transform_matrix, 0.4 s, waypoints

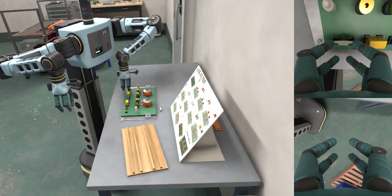R 241 -442 199, 0 0 -100, 54 -84 0, 24, tips 19 -20 131, 19 20 131, -19 20 131, -19 -20 131. L 230 46 43, 0 1 -100, 46 -89 -1, 33, tips 19 25 131, 19 -24 131, -19 -15 129, -19 15 129. Base. Camera 966 -953 713, -43 74 -53, 88 47 -6
right matrix: 0.842 0.539 0.005 0.241 0.539 -0.842 0.001 -0.442 0.004 0.002 -1.000 0.199; gripper: 0.024; thumb: 0.019 -0.020 0.131; index: 0.019 0.020 0.131; middle: -0.019 0.020 0.131; ring: -0.019 -0.020 0.131
left matrix: 0.887 0.461 -0.004 0.230 0.461 -0.887 0.012 0.046 0.002 -0.012 -1.000 0.043; gripper: 0.033; thumb: 0.019 0.025 0.131; index: 0.019 -0.024 0.131; middle: -0.019 -0.015 0.129; ring: -0.019 0.015 0.129
base: 0.000 0.000 0.000

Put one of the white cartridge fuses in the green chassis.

right matrix: 0.842 0.539 0.005 0.241 0.539 -0.842 0.001 -0.442 0.005 0.001 -1.000 0.199; gripper: 0.023; middle: -0.019 0.019 0.131; ring: -0.019 -0.019 0.131
left matrix: 0.887 0.461 -0.004 0.230 0.461 -0.887 0.011 0.046 0.002 -0.012 -1.000 0.040; gripper: 0.034; thumb: 0.019 0.026 0.131; index: 0.019 -0.025 0.131; middle: -0.019 -0.016 0.129; ring: -0.019 0.016 0.129
